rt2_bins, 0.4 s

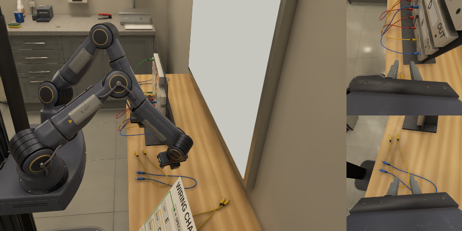R 516 -26 106, -15 54 -83, 97 26 0, 30. L 437 225 153, 9 62 -78, 99 -13 1, 30. Base. Camera 368 -1028 950, 14 85 -51, 99 -14 4

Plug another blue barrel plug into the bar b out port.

0 107 133 119 129 127 218 186 116 118 124 120 135 223 185 128 128 128
